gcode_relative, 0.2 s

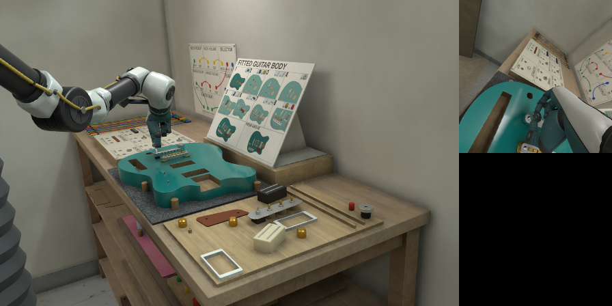R 639 -142 925, 0 1 -100, 76 65 1, 9, tips 18 30 107, 18 62 108, 7 45 63, -10 43 56, -22 42 51. Base. Camera -400 -835 1272, 88 38 -30, 38 -92 -7

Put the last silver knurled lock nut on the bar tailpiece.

G91 G1 X-2.3 Y-0.2 Z0.0 A0.0 B0.0 C0.0 S0.0
